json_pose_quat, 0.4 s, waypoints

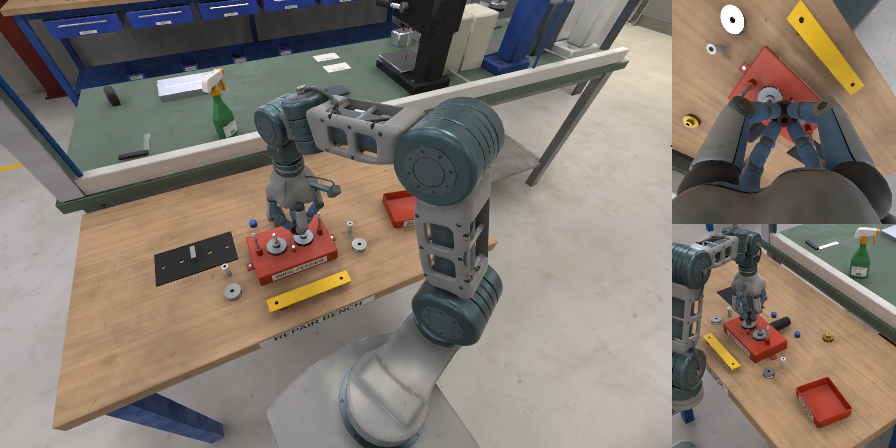R 456 -18 151, 0 0 -100, 14 99 0, 20, tips 0 -19 157, 19 0 158, 0 20 158, -19 0 158. Base. Camera 8 126 687, 56 -31 -76, -48 -88 0
{"arm": {"position": [0.456, -0.018, 0.151], "rotation": [0.001, 0.070, 0.998, -0.001], "gripper": 0.020, "thumb": [0.000, -0.019, 0.157], "index": [0.019, 0.000, 0.158], "middle": [0.000, 0.020, 0.158], "ring": [-0.019, 0.000, 0.158]}, "base": [0.000, 0.000, 0.000]}

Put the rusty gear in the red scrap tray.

{"arm": {"position": [0.456, -0.179, 0.163], "rotation": [-0.001, 0.140, 0.990, 0.000], "gripper": 0.005, "thumb": [0.000, 0.012, 0.136], "index": [-0.026, 0.000, 0.121], "middle": [0.000, -0.024, 0.123], "ring": [0.024, 0.000, 0.123]}}
